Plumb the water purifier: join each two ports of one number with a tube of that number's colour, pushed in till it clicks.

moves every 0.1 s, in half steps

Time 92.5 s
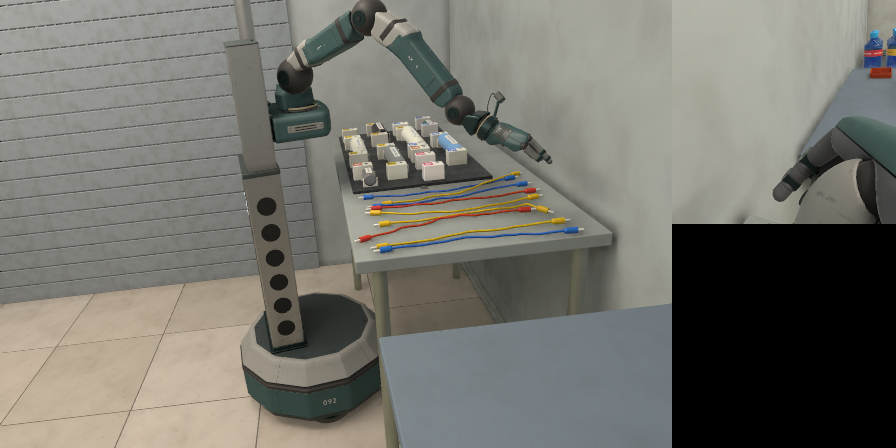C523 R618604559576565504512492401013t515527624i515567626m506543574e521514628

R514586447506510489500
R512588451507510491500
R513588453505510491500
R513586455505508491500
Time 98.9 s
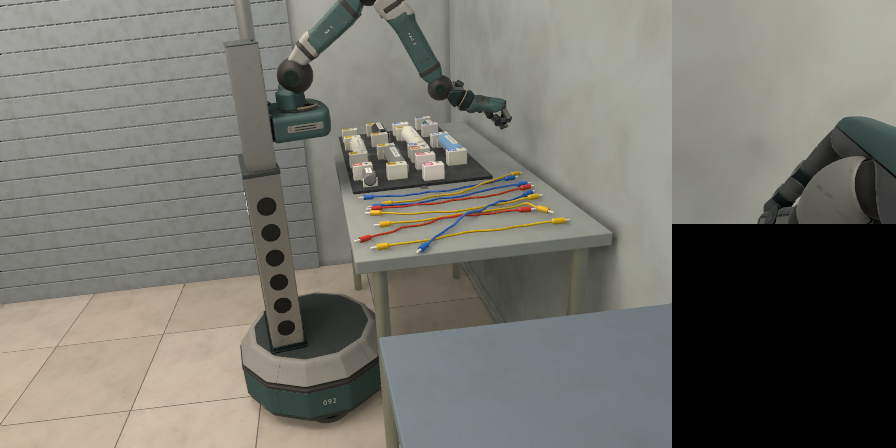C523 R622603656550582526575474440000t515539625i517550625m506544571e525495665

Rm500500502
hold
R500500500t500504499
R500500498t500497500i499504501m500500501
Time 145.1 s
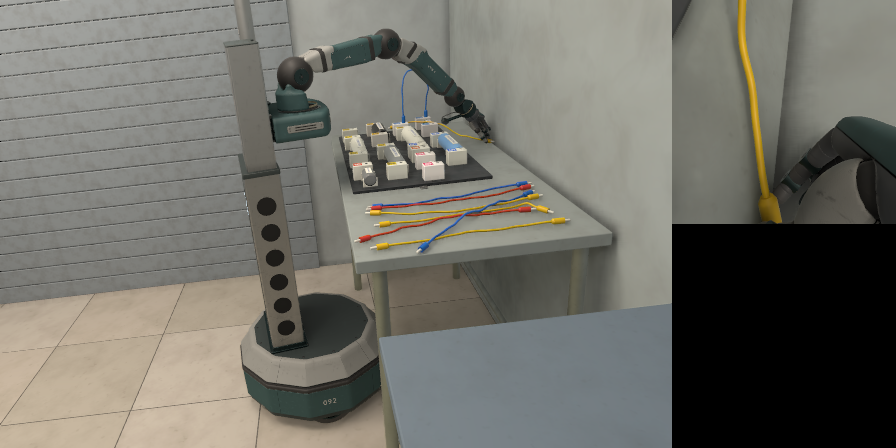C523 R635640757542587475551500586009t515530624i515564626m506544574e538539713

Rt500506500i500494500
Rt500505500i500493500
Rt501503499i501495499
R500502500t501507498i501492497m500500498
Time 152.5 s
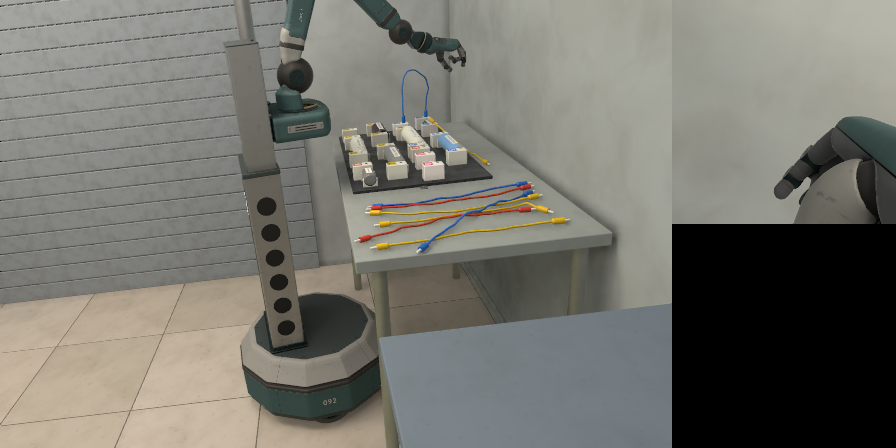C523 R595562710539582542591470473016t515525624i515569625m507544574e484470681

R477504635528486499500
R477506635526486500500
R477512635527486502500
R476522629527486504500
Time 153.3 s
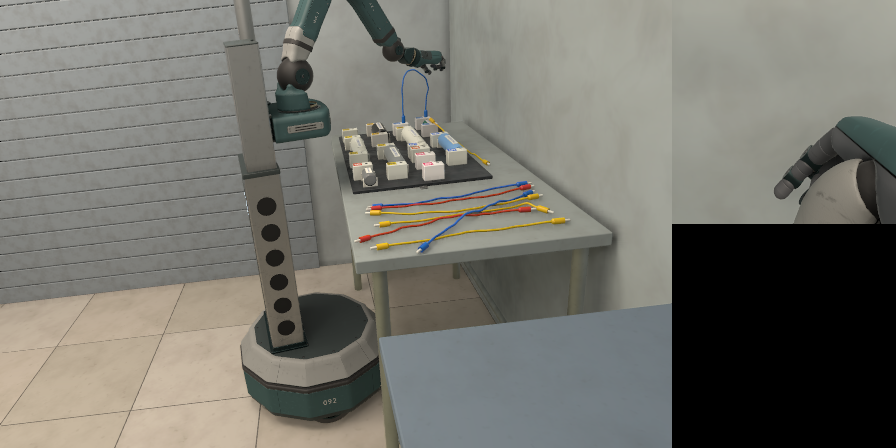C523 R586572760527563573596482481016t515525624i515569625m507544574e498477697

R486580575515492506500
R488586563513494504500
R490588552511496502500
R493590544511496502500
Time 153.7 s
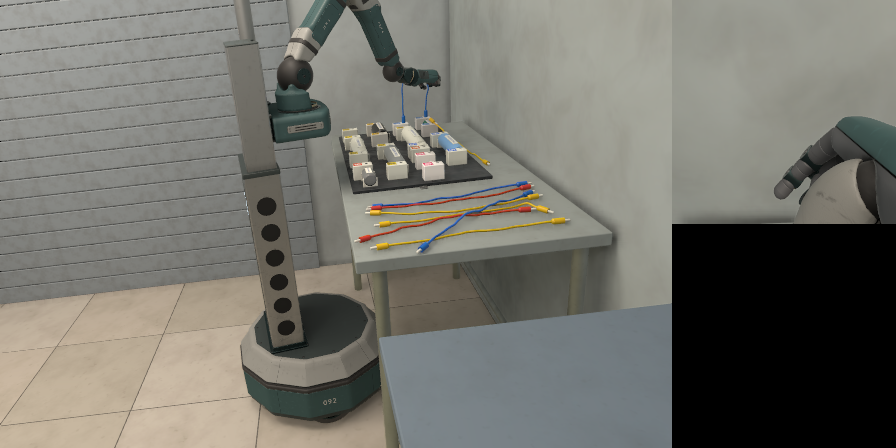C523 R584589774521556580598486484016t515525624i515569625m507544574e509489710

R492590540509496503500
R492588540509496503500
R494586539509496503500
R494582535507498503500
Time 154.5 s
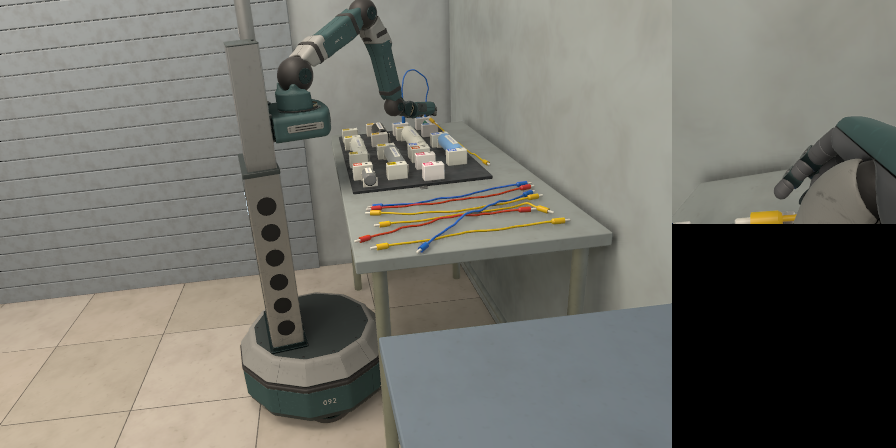C523 R581617787516549586599491486016t515525624i515569625m507544574e521514725

R500500498
R504502501
R516508512500500502500
R528516520501502504500
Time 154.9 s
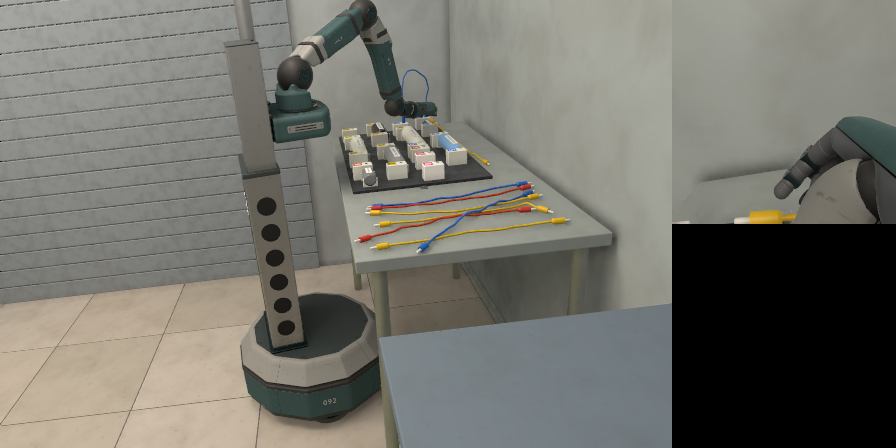C523 R582617788516549586599491486016t515525624i515569625m507544574e521514725

R532524523
R528530520498500502500
R517528516
R508524509
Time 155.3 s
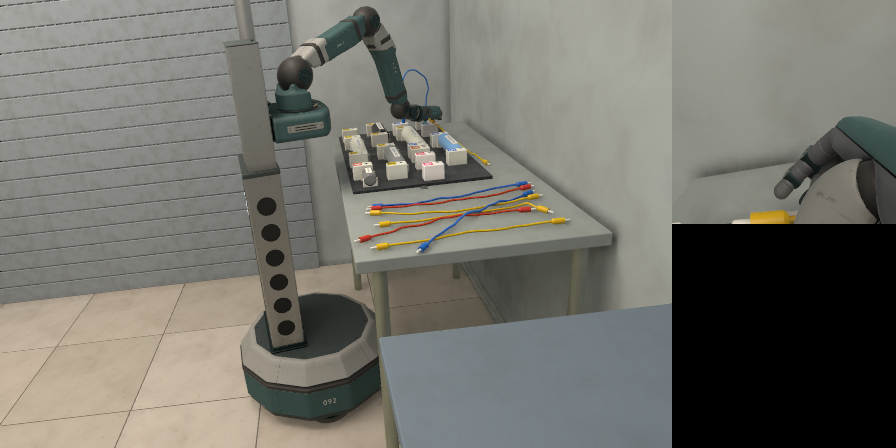C523 R588623792516550585599493486016t515525624i515569625m507544574e524521727

R503514504
hold
hold
Rt500504500i500497500
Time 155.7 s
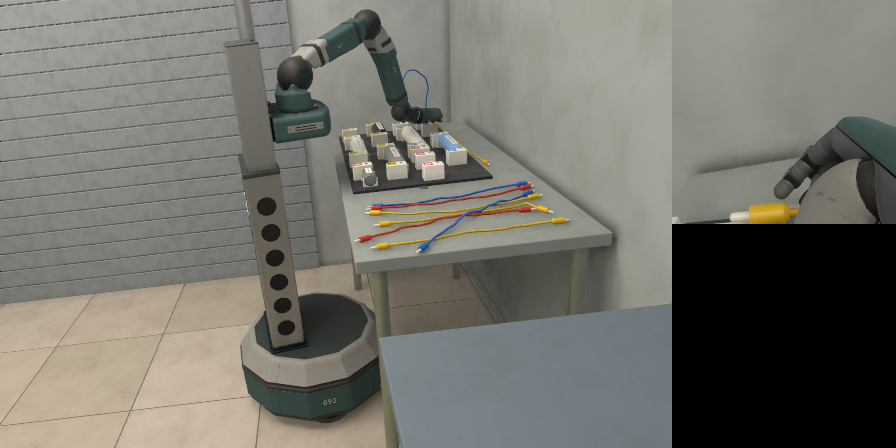C523 R588625793516550585599493486016t515525624i515569625m507544574e524523728

R500502500
Rt500501500i500499500
Rt500504499i500498499m500500499
Rt501508498i501494499m500500497
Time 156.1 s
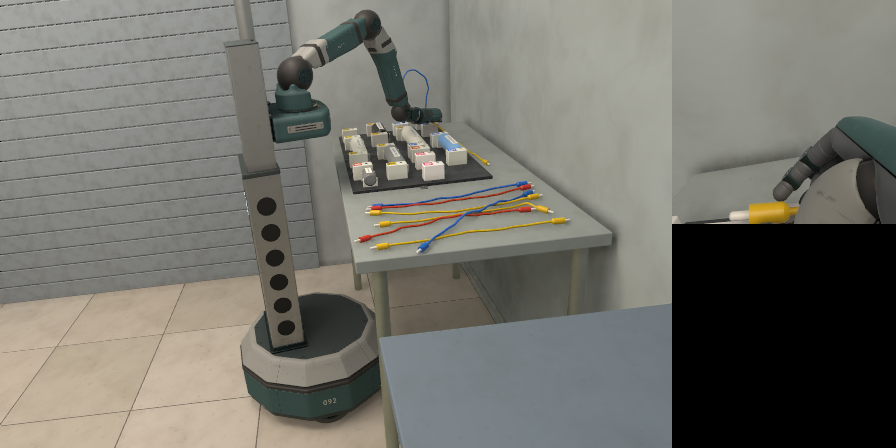C523 R588625793515550585599493486010t515530624i516566625m507544574e524523728

Rt501510497i501492498
Rt500498501i499501501m500500501
Rt499498501i499502501
Rt500502500i500498500m499500500
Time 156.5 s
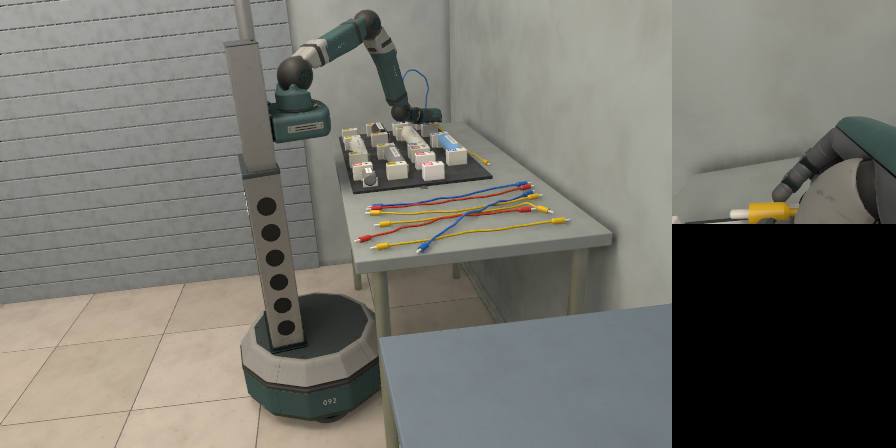C523 R588625793515550585599493486007t515532624i515564625m507544573e524523728

Rt500497500i500501500m499500501
Ri500501500m500500501
Rt500496501
R500502500t500503501i500496501
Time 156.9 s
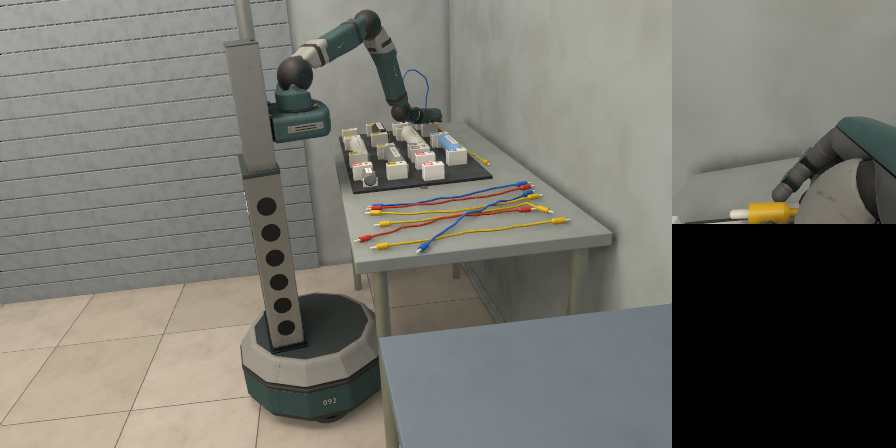C523 R588625793515550585599493486010t515529624i516565625m506544574e524523728

Ri500496500
Rt500505500i500494500
Rt499506500i500495500
Rt500504499i501496499
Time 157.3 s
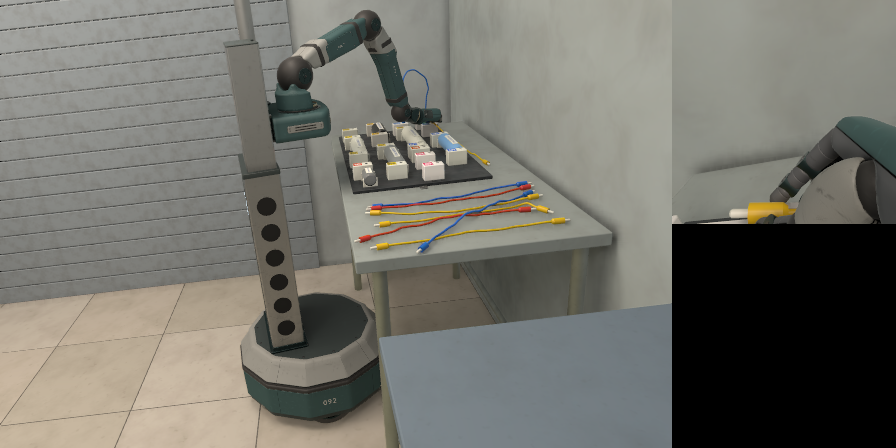C523 R588625793515550585599493486004t516533625i515561626m506544574e524523728

Rt500508497i501492497m500500497
Rt500509496i502490496
Rt500506498i501495498m500500497
Rt500505499i501497499m500500497
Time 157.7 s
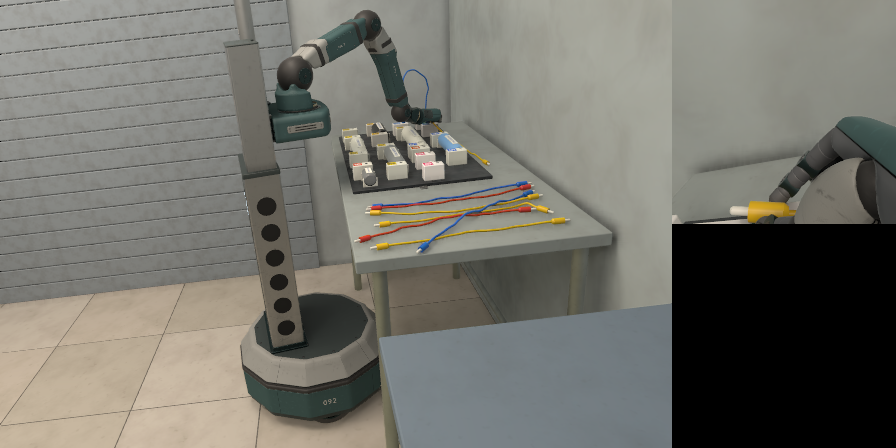C523 R588625793515550585599493486003t516533624i516560625m507544571e524523728

Ri500497499m500500497
Rm500500497
hold
hold
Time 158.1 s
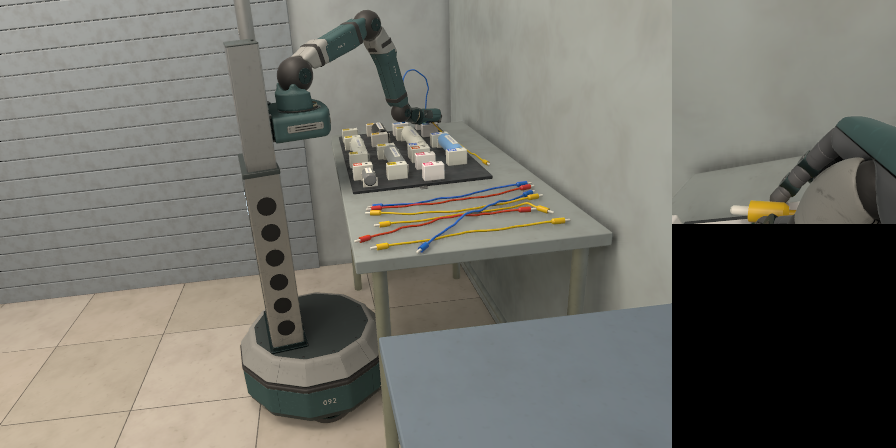C523 R588625793515550585599493486004t516534625i516560625m507544568e524523728

R500478498t500508497i501493498m500500498
R504454499498500498500i501492498m500500497
R518426511484494488500t500509497
R531414529471486480500i501491498m500500497
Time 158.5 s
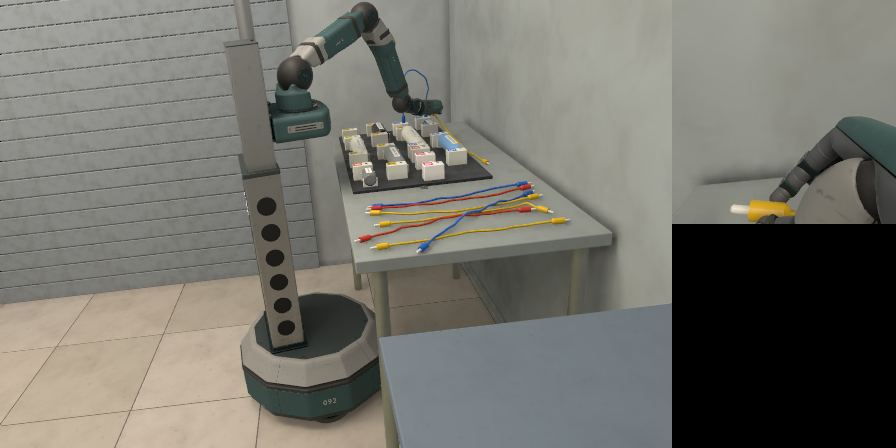C523 R590615794516555582599487490003t516534624i516560625m507544565e522517726

R541414540461480474500t500510497i501491497m500501498
R539428540459478470500t500509497
R538444536456478469500
R534458535458476468500t500509498i501492498
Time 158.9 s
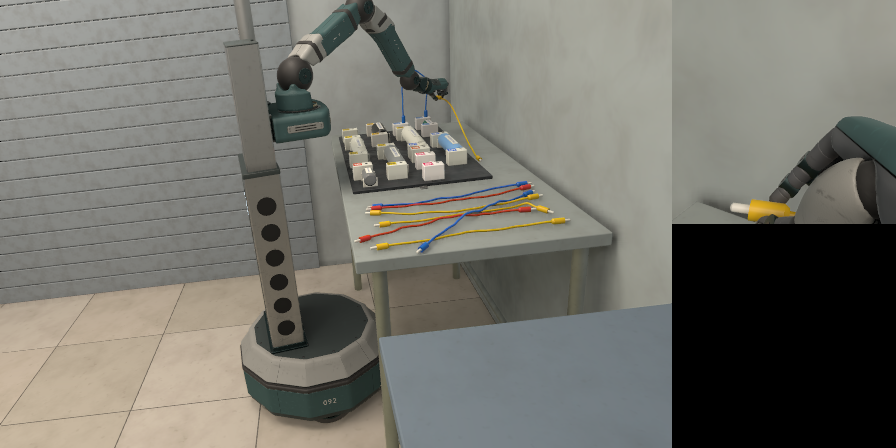C523 R598602802518573566594467511003t516534624i516559625m507545563e519509724

R529468532459476470500
R525474528459476470500
R518480523459474470500
R507486519458474468500
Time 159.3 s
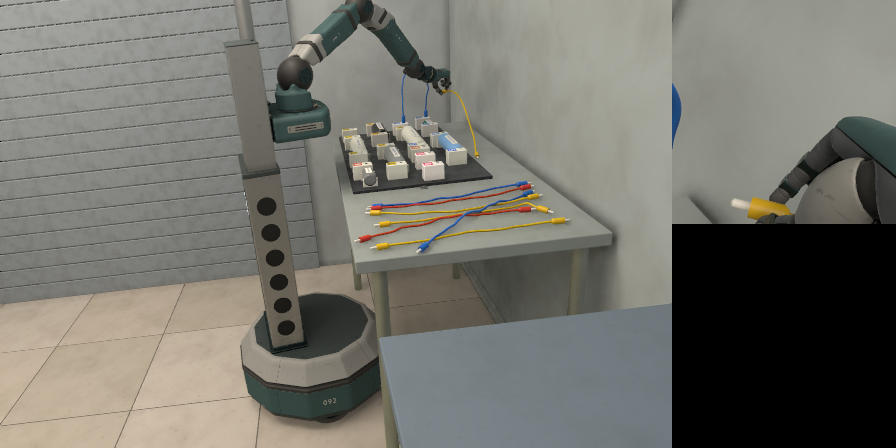C523 R603598806525586545581456539003t516534624i516559626m507545563e518509725

R494490511458472468500
R480494503461472470500
R465498496461472470500
R454502489461470470500
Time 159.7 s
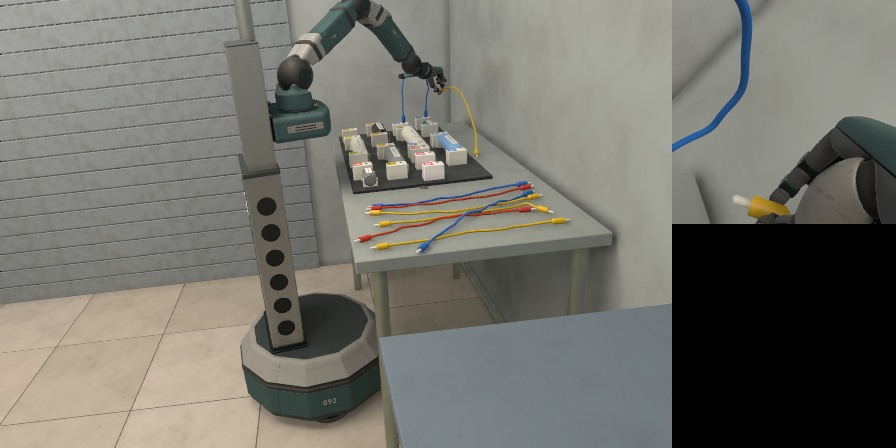C523 R599597806537589527560455566003t516534624i516559626m507545563e516506725

R443506483463470470500
R432510479463470470500
R425514474463468470500
R422514470463468470500t501510496i502490496
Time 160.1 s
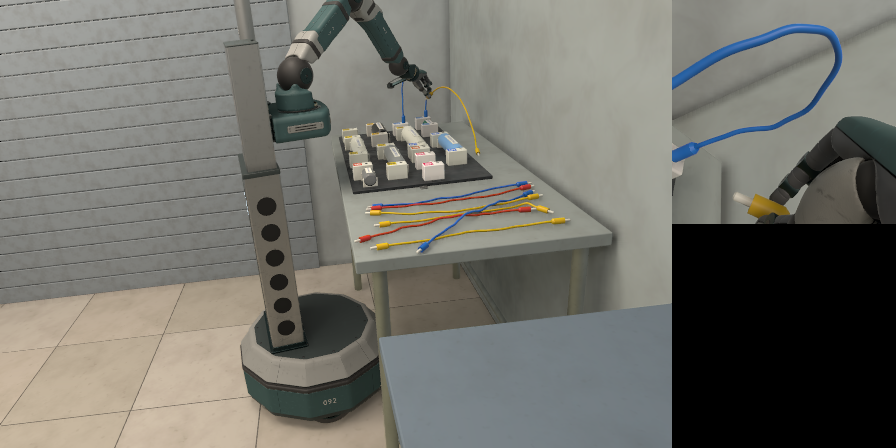C523 R586599801552584514534465587003t516535624i516559626m507545563e510500724

R420514470465468469500t501512496i502488496
R420516468465468471500t501514495i503486495
R420526468467466471500t500516494i502485494
R424536468469468473500t501518494i503483493
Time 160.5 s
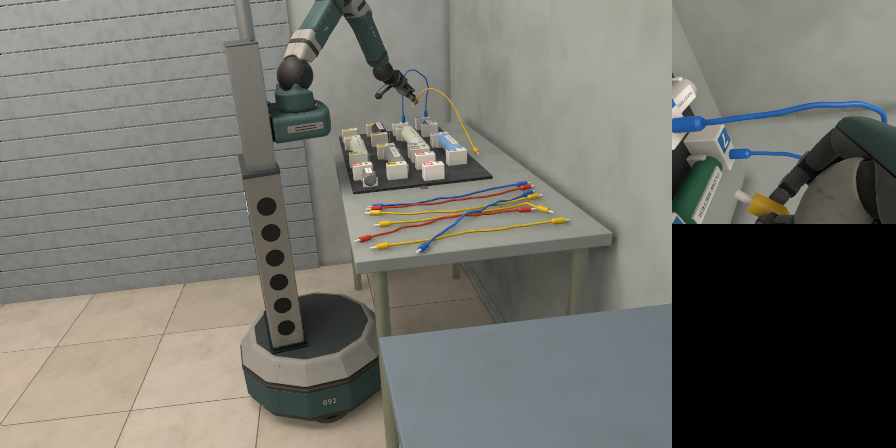C523 R570603794567574509506483598002t516535624i516559625m507545563e504494723

R439548473476476479500t500515495i502485494m500500499
R458556480486486488500t499510497i501491497
R474558490495494495500t499508498i501493498
R483552493
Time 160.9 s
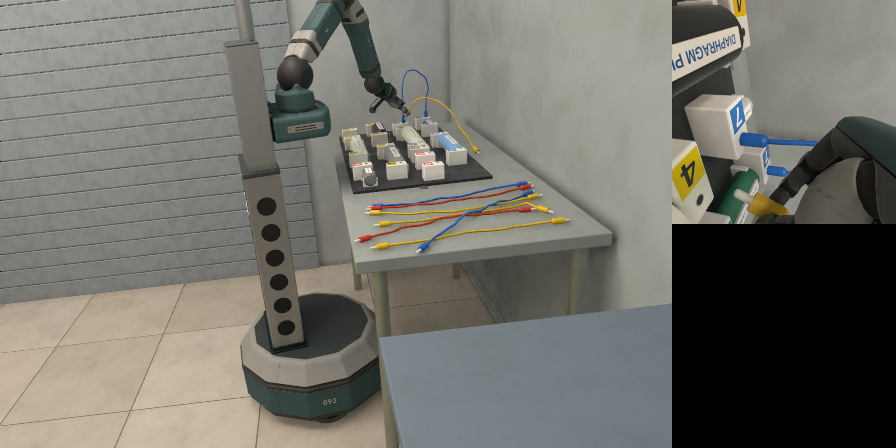C523 R562614790572569509496491600003t516534624i516559625m507545562e504497727

R489532496500500500500
R496512499
hold
hold
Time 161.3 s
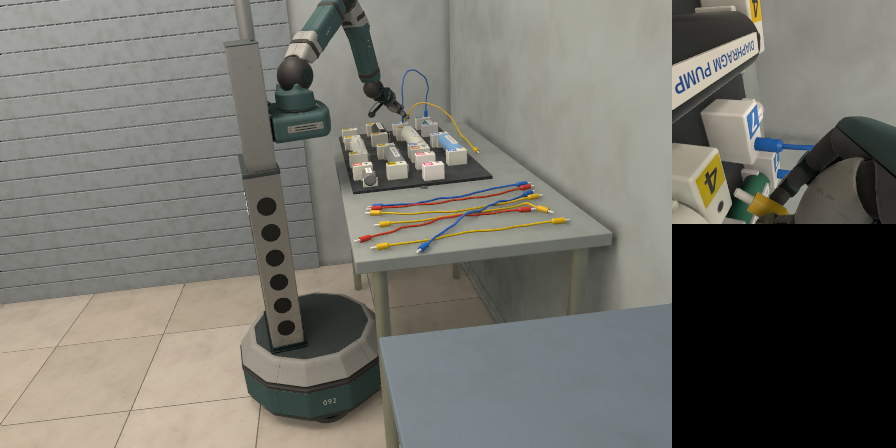C523 R561617790572569509496491599003t516535624i516559625m507545562e505499729

hold
R504502497501496492500
R507506495499494482500
R509510494500492478500
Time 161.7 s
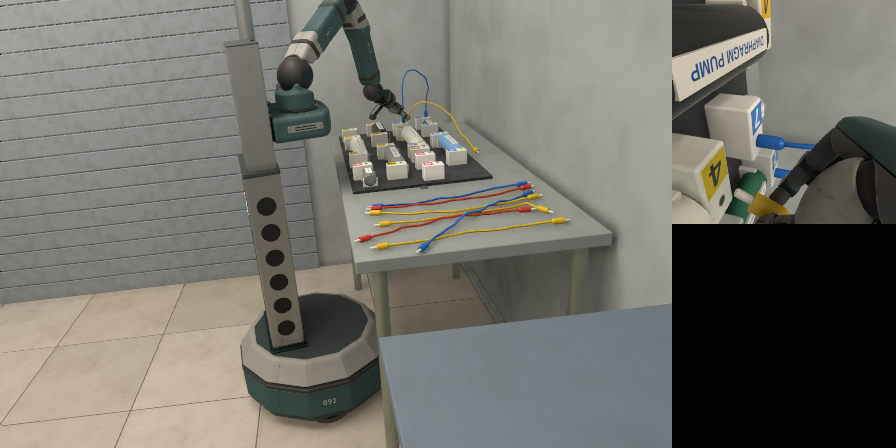C523 R562617790577563511492492599003t516535624i516559625m507545562e506501729

R509510494500492478500
R506506497500496486500
hold
hold
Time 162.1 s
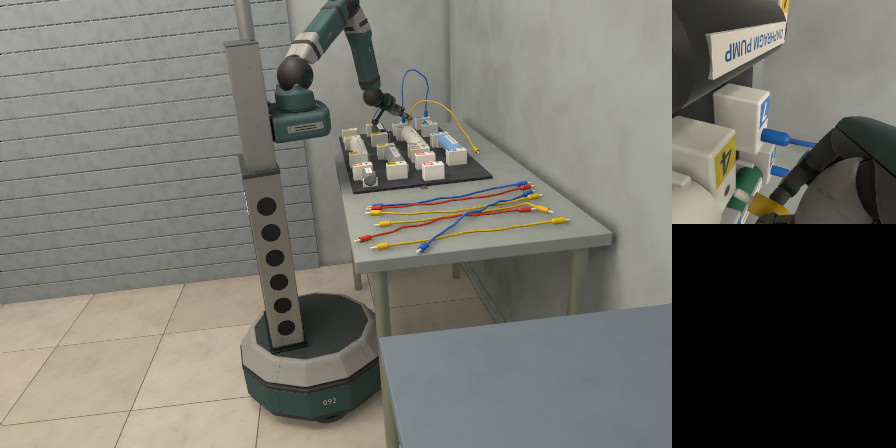C523 R563618789581557514489492599003t516535624i516559625m507545562e507504731

hold
R502502498
R502506498
R502506498
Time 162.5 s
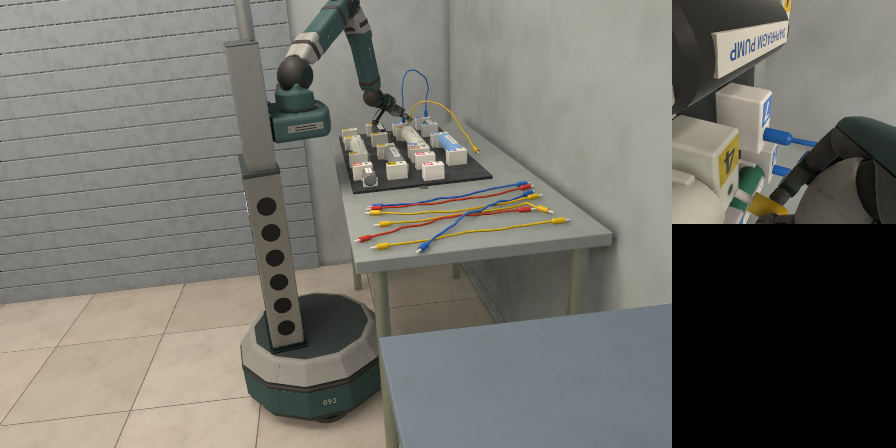C523 R563619789581557513489492599003t516535624i516559625m507545562e508504731

R500506498
R500506500
R498508500
R496506499
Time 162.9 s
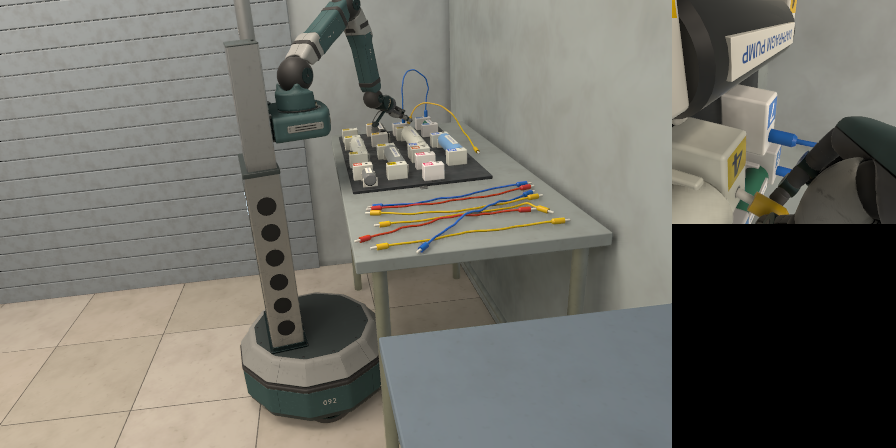C523 R563620789581557513489492599003t516535624i516559625m507545562e508505731

R494504499
R491502497500498500500
R489502498
R489502498t501509497i501490497
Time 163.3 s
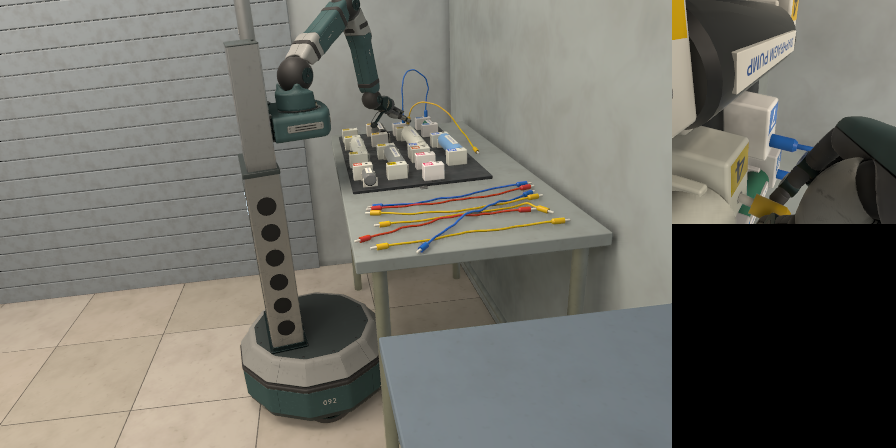C523 R562620789581557514488492599003t515535624i516560625m507545562e508505732

R489504498500498500500t502511496i502488496
Rt502513495i502487495
Rt502514495i503485494
Rt502516495i503483494
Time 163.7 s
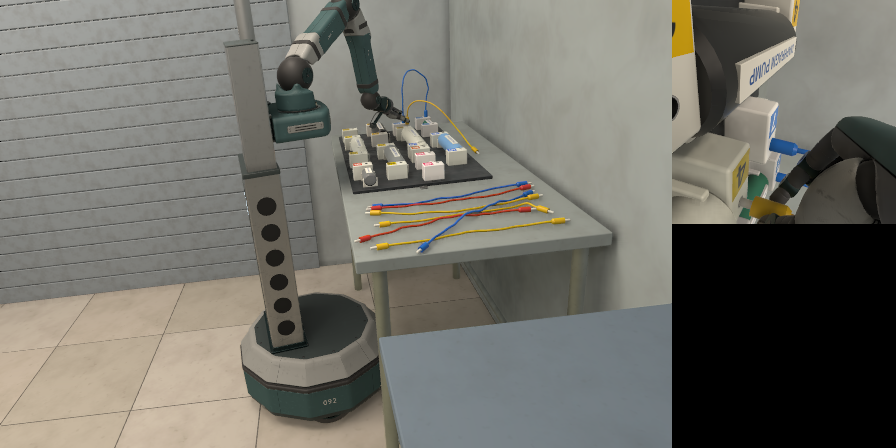C523 R561621789581556515488492599002t515535624i516559625m507545562e507506732

Rt503518494i503482493
R500502498500500500500t503521492i503479491
R499502496510504500500t504528487i505472486m500500501
R497504492519508503500t505529486i506471485
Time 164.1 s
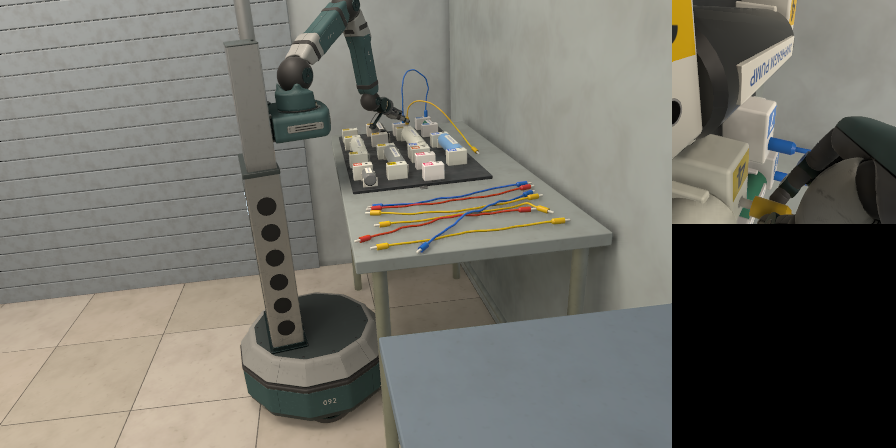C523 R560621788581556516489488599001t515536624i516559625m507545563e508506732

R497508492517506503500t505530486i506470485
R499514496
R500518498t505529487
R500520498
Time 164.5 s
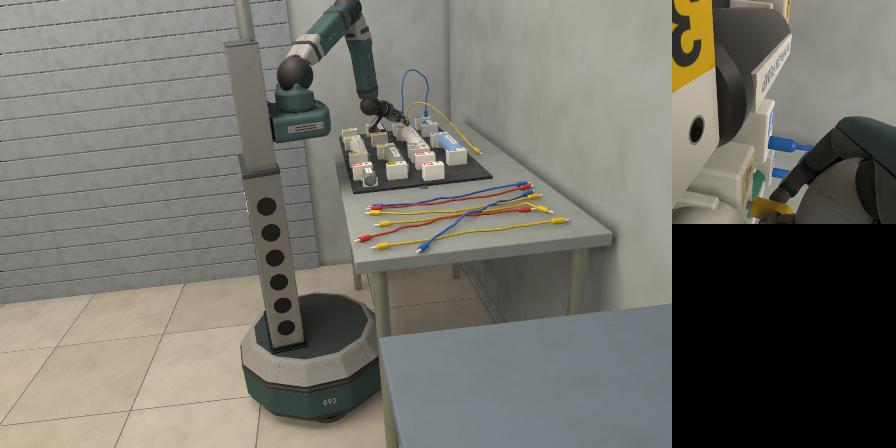C523 R560622788581555518491482598001t514537624i516559625m507545563e509509734

R500520498
R500522498
R500522498
hold
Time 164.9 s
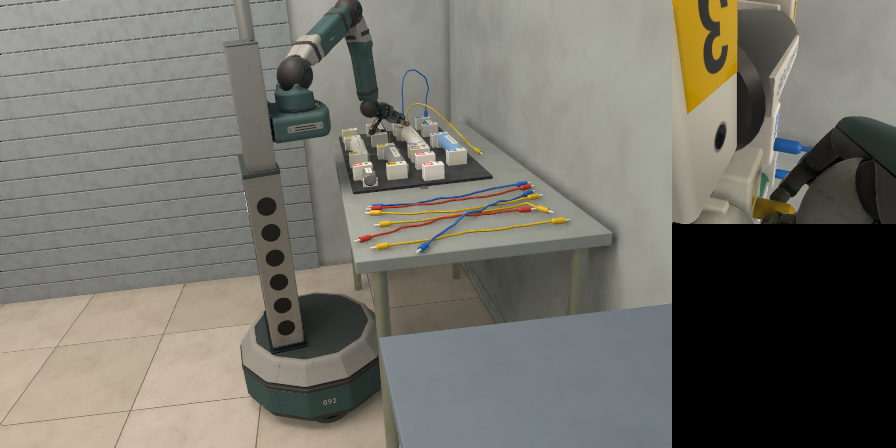C523 R560624788582555518491482598000t513538623i516560625m507545563e510511734

hold
R500504498t508527487m500500499
R500496498
R500496498
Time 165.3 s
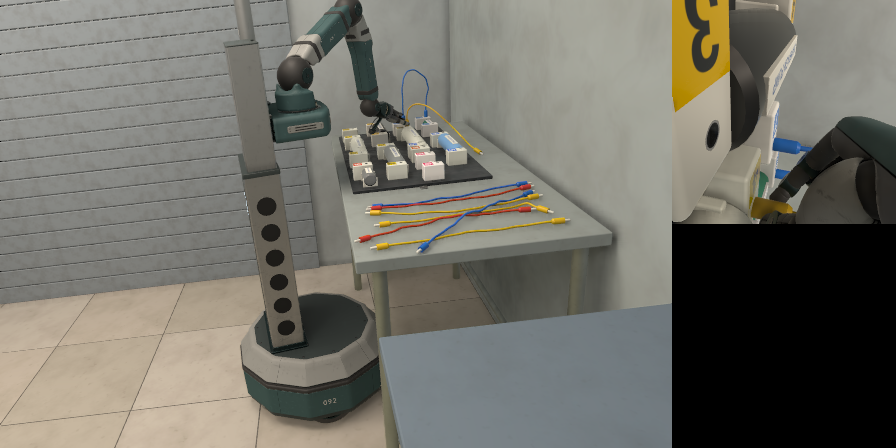C523 R560623788581556518491482598000t514537623i516560625m507545562e509510734

Rt505521491i504476489
Rt501508498i501491498
Rt499499500i499501500
R500500498t499497500i498503500
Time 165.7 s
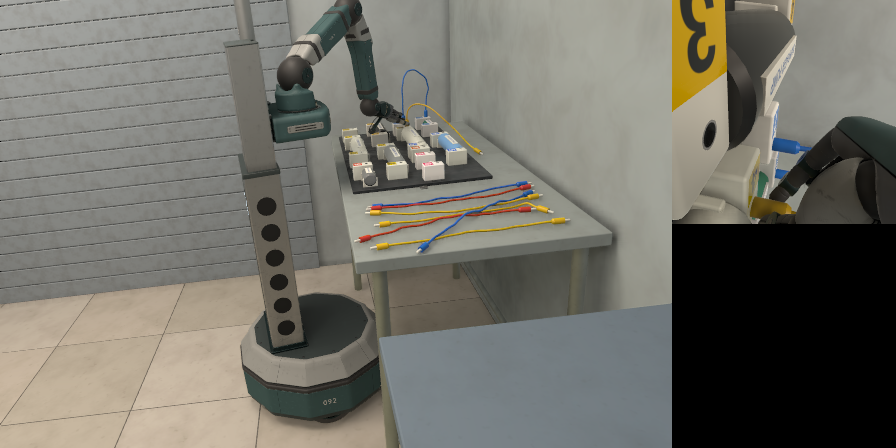C523 R560623788581556517491482598003t514535624i516562626m507545562e509510734

Rt499495499i499504499
Rt500491500i499507499m500498504
Rt501493500m500499507
Rt501495501i500502500
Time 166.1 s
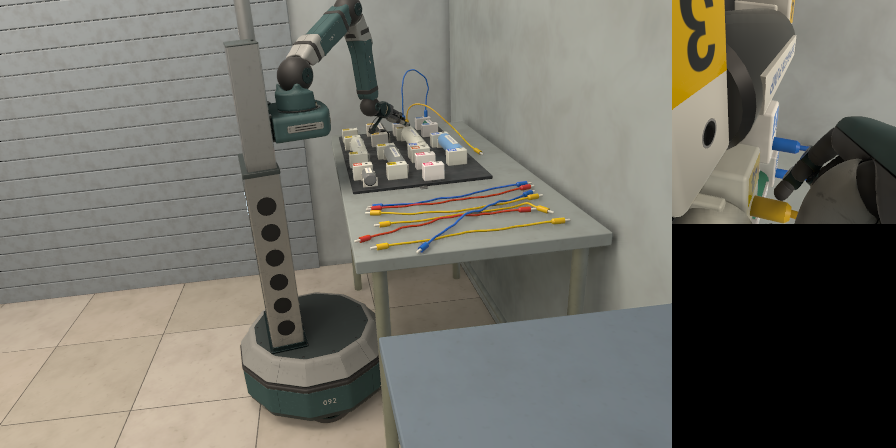C523 R560623788581556517491482598014t514528624i515569625m507544567e509510734

Rt501498501m499500506
Rm499500502
Rm500500502
Rt501500500m500500502
hold
Rm500500502
Rm500500502
R498498498
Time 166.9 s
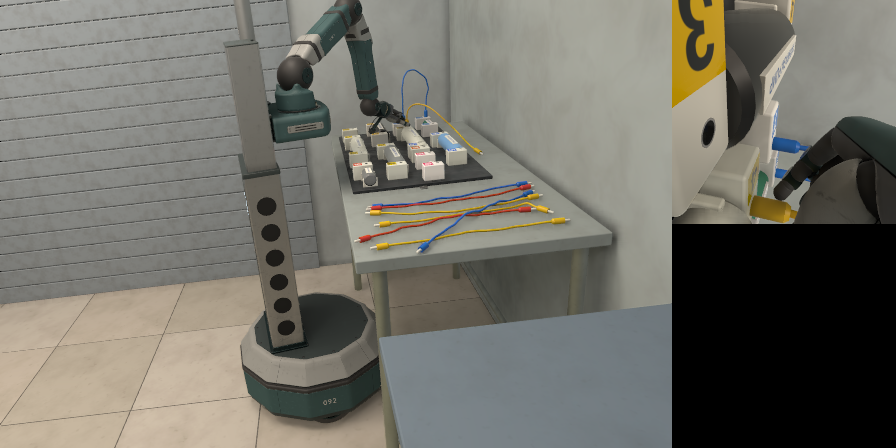C523 R560623788581556517491482598014t515527624i515568625m506543573e509510734

R483486495500498500500
R464470490500496500500
R449446472500496500500
R439430451500496500500
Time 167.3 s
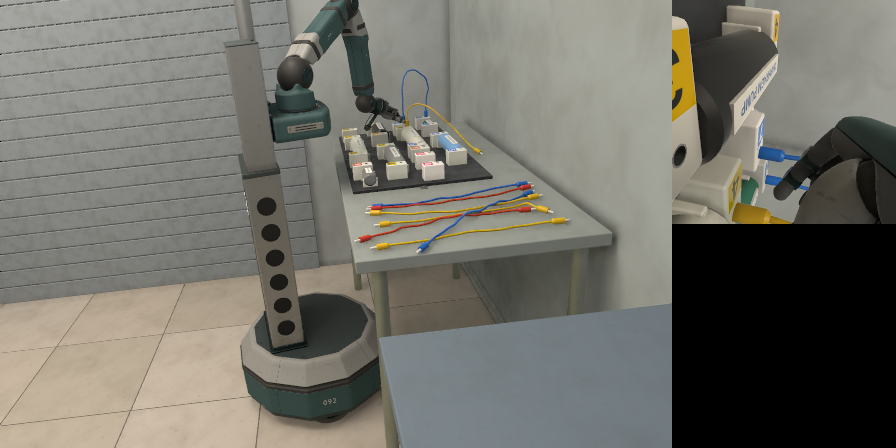C523 R554617785581556519489482598014t515527624i515568625m506543574e505503732

R432430430
R434440417501500504500t500501500
R480456412500514512500t500501500i500499500
R536468411499526520500t499500500
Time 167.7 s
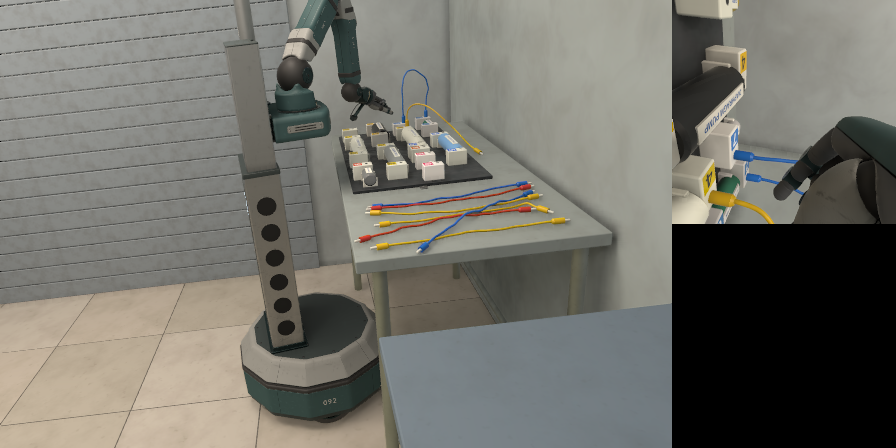C523 R543605770579559518491482598013t515527624i515568625m506543574e498489721

R584482418500536526500t500499500
R608490428501540528500
R617496433502542528500
R621496432502542528500
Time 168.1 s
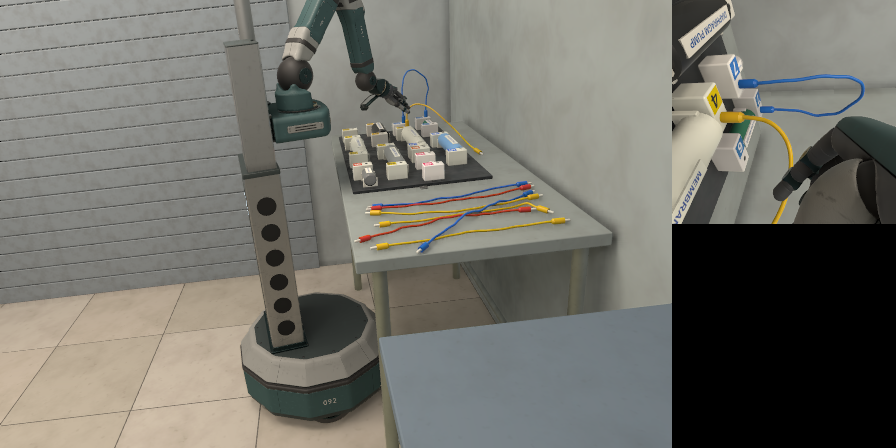C523 R561603755569573499521482596014t515526624i515567625m506543574e501483709

R621498432504542528500
R621500432504542528500
R619506432506540527500
R613512433506538525500
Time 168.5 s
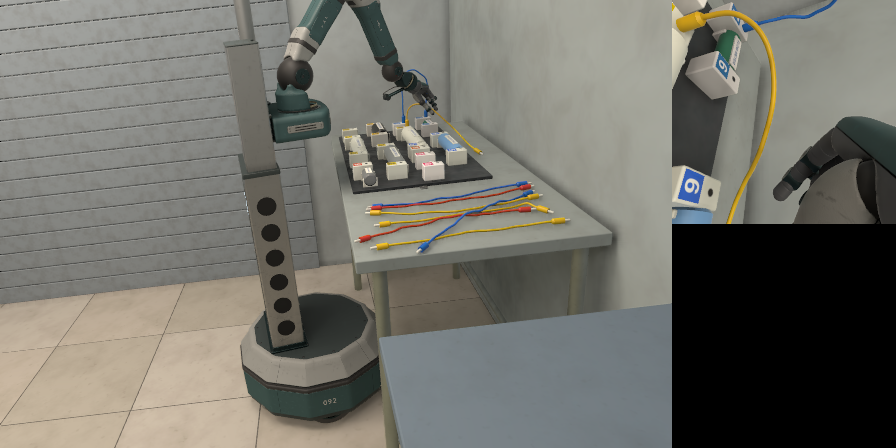C523 R584604741550585484550486585014t515526624i515567625m506543574e508484702

R607524436505534521500
R600534441505532519500
R589548447507528517500
R576558453506524515500
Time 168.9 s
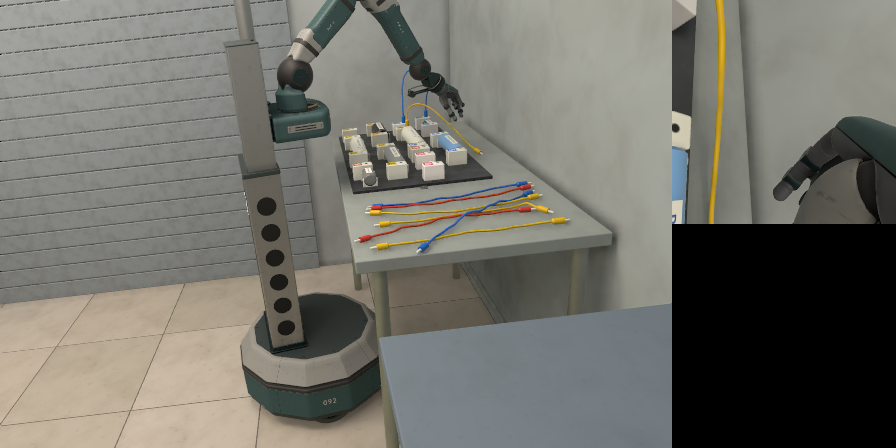C523 R603610730533592479570492571014t515526624i515567625m506543574e519492698

R563570462504520512500
R553574467504516510500
R544572473503514508500
R537560476503512506500
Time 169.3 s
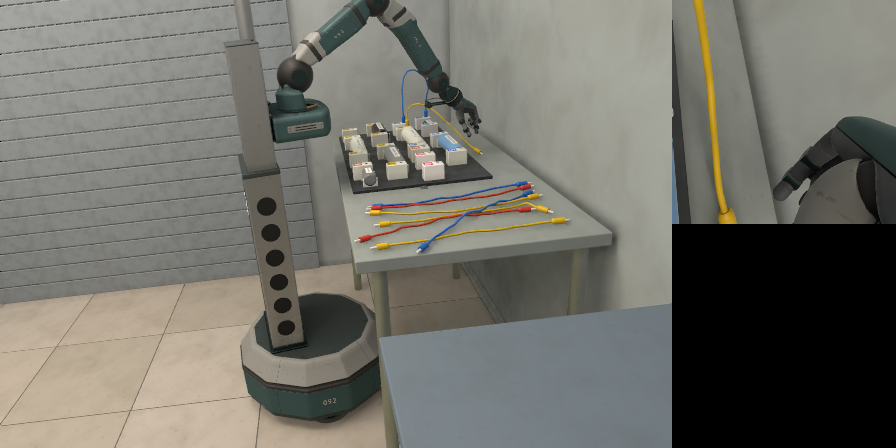C523 R614625723522595478578496562014t515526624i515567625m506543574e531505698

R522536484
hold
R502500500
R500498500500500500500
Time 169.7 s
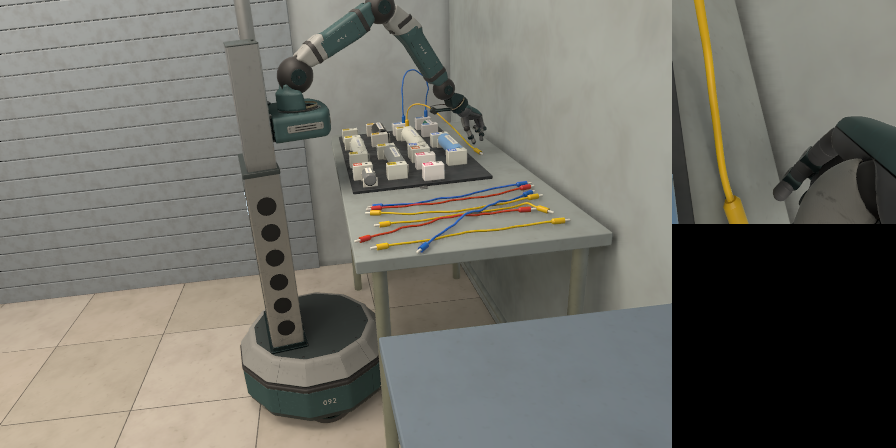C523 R617630721521595478580496560014t515526624i515567625m506543574e534510697

hold
hold
R500516500
R500532502
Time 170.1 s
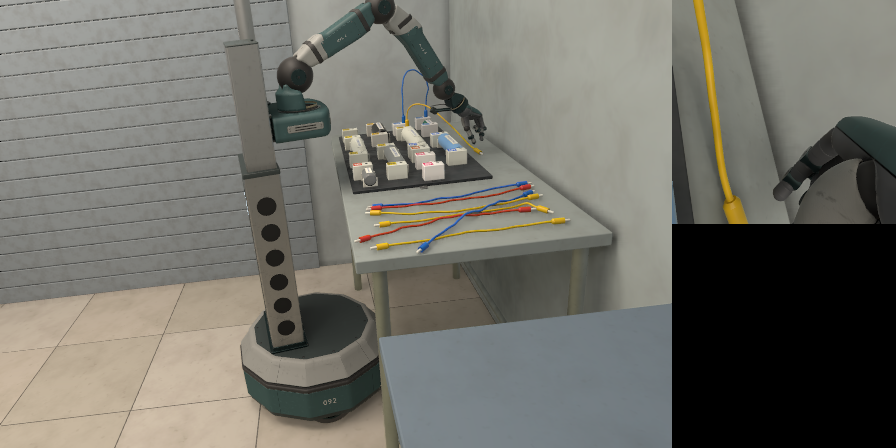C523 R617630721520595478580496560014t515526624i515567625m506543574e534510697

R498538502
R497532505
R497526505
R497522507500498500500
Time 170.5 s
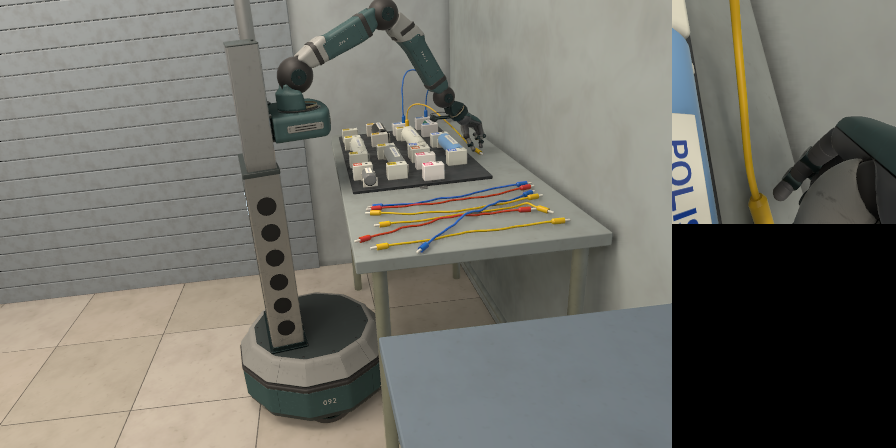C523 R617637722520596479580496560014t515526624i515567625m506543574e536515698

R499514504
hold
hold
Rt500505500i500496500
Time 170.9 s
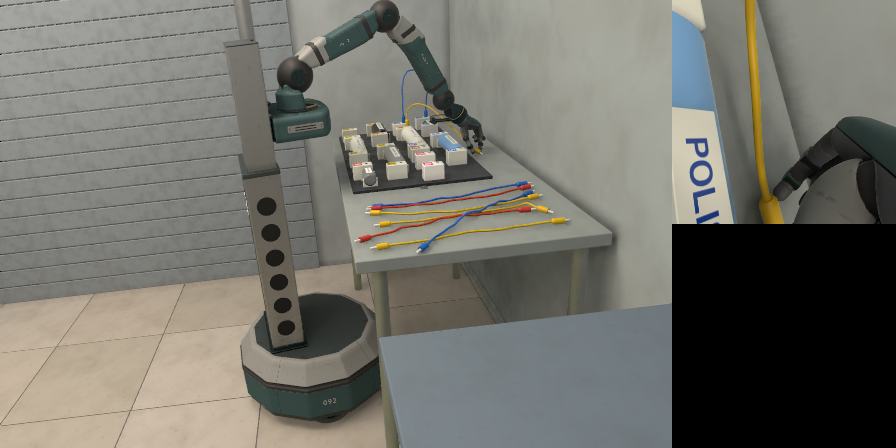C523 R617639722520596479580497560014t515526624i515567625m506543574e537516699

hold
Rt500505500i500496500
Rt500504500i500495500
Rt500504500
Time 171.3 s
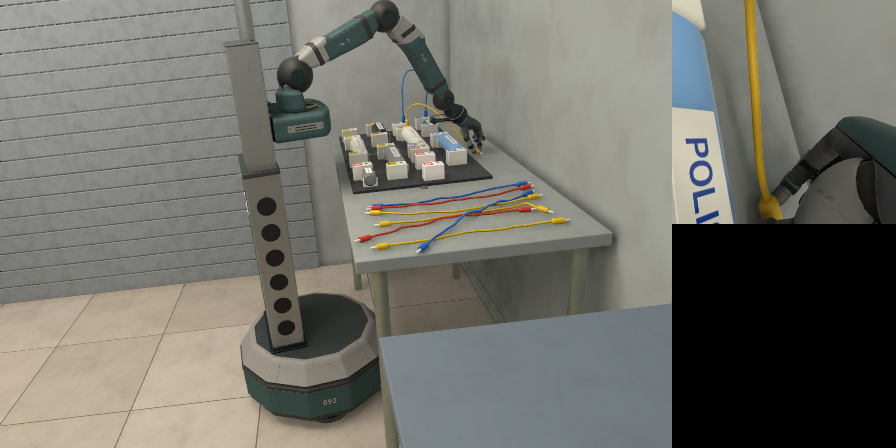C523 R616639722520596479580497560005t515532624i516561625m506543574e537516699

Rt500504500i501495500
Rt500501500i500499500
Rt500504498i500495498m500500499
Rt501508497i501492497m500500497
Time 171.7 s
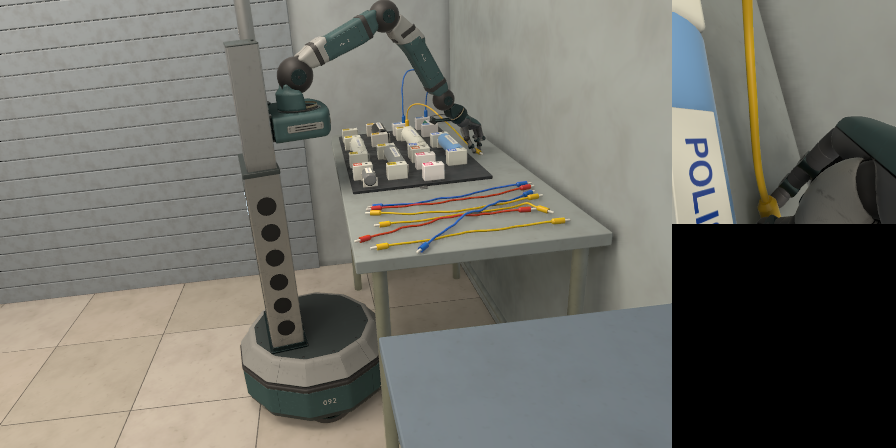C523 R616639722520596479580497560003t515533624i516559625m506543573e537516699

Rt501510497i502490497
Rt501510497m500500497
Rm500500497
Rm500500497
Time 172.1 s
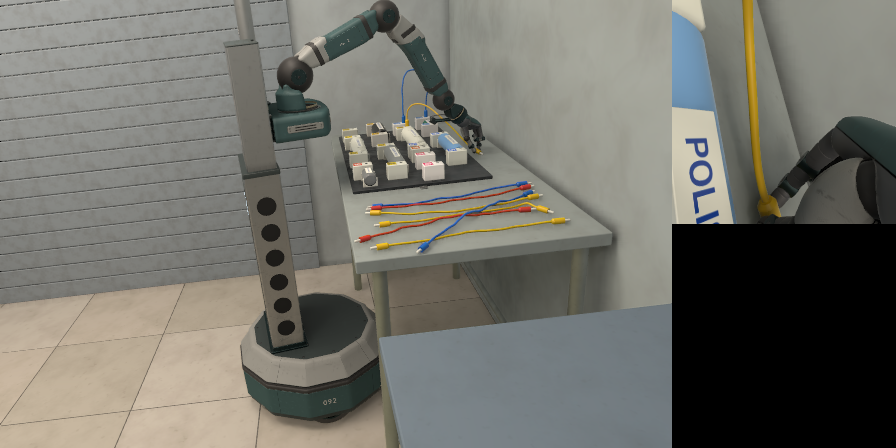C523 R616639722520596479580497560002t515534624i516559625m506544569e537516699

Rm500500497
hold
Rm500500497
hold
Rm500500497
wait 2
